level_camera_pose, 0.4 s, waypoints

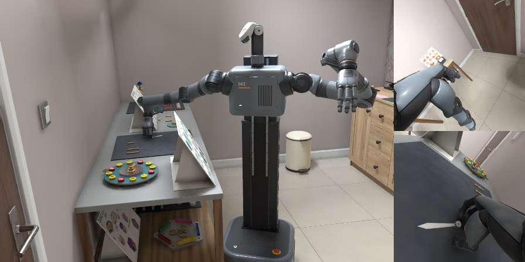R -342 726 2208, 1 100 -1, -9 -1 -100, 10, tips 17 28 108, 26 64 109, 6 44 75, -13 40 66. L 537 344 1322, 0 100 0, 28 0 96, 96, tips 17 13 122, 29 -106 123, 6 -107 125, -18 -107 121. Base. Camera 736, -2 30 95, 100 5 0
R414682802501600499491499400010t500500500i500500500m500500500r500500500 L634586581500600500528500596096t500500500i500500500m500500500r500500500 B500500500

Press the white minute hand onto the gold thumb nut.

R414682802501600499491499400002t500505500i500493500
